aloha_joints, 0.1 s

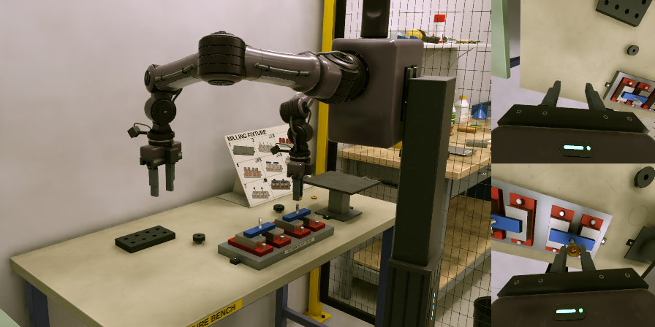R joints 83 30 -112 123 -71 -19 171, 302 -88 992, 0 -1 -100, 17 -99 1, 25. L joints 115 67 -125 98 -77 8 120, 462 392 1108, 0 0 -100, 0 -100 0, 48. Torso joints 908. Base. Camera -383 1336 1500, 51 -82 -25, -85 -53 1
[2.009, 1.162, -2.184, 1.719, -1.341, 0.132, 2.089, 0.44, 1.445, 0.519, -1.961, 2.140, -1.243, -0.339, 2.992, 0.23, 0.908, 0.000, 0.000, 0.000]

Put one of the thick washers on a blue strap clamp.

[2.011, 1.161, -2.183, 1.719, -1.343, 0.133, 2.089, 0.44, 1.454, 0.502, -1.974, 2.135, -1.230, -0.336, 3.001, 0.00, 0.907, 0.000, 0.000, 0.000]
